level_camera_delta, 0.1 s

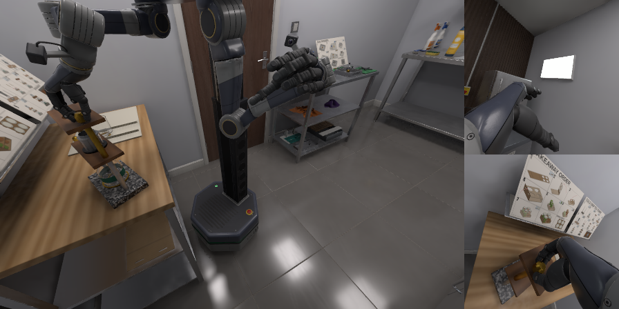R -433 203 453, -5 100 1, -99 -5 10, 18, tips 15 28 124, 23 61 125, 6 61 125, -10 43 56, -22 41 51. L 50 105 315, -85 26 -45, -18 67 72, 96, tips 15 12 123, 21 -106 124, 4 -106 125, -13 -107 122, -28 -104 102. Base. Camera 1385, -3 62 78, 100 5 0

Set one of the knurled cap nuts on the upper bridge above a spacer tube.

R498501501501496500487t500501500i500499499m500500500r500500500l500500500 L499500500500500500500 B500500500
